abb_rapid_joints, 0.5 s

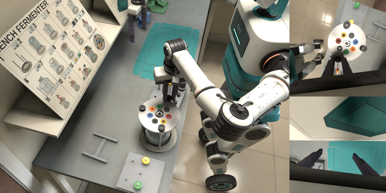R joints 103 37 -97 76 -80 94 -118, 549 -240 233, 0 0 -100, -39 -92 0, 128. L joints 101 45 -93 113 -80 92 -13, 409 175 209, -1 0 -100, 99 16 0, 24. Torso joints 386. Base. Camera 501 790 973, 1 -63 -77, -100 -2 0
T_ROB_R: MoveAbsJ [103.1,36.9,-96.7,75.8,-80.1,93.6,-118.5], vmax, fine, tool0;
T_ROB_R: g_MoveTo 128.0;
T_ROB_L: MoveAbsJ [101.1,44.6,-92.6,112.6,-80.4,92.0,-12.7], vmax, fine, tool0;
T_ROB_L: g_MoveTo 24.2;
Set_torso [386.3];
Set_base [0.0,0.0,0.0];

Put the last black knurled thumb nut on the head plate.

T_ROB_R: MoveAbsJ [103.1,36.9,-96.7,75.6,-80.1,93.6,-118.6], vmax, fine, tool0;
T_ROB_L: MoveAbsJ [100.8,43.9,-92.7,112.8,-80.9,91.4,-11.8], vmax, fine, tool0;
T_ROB_L: g_MoveTo 12.0;
Set_base [0.1,-0.1,0.0];
